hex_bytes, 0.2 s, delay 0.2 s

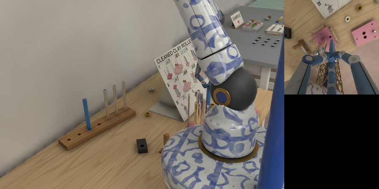R 226 562 1071, -1 100 -1, 99 1 -10, 9, tips 0 -12 146, 11 6 146, -11 7 147. Base. Camera 785, -2 48 87, 100 5 0

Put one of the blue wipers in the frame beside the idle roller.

800801818800800800FFF800800800800800800800800800800800800
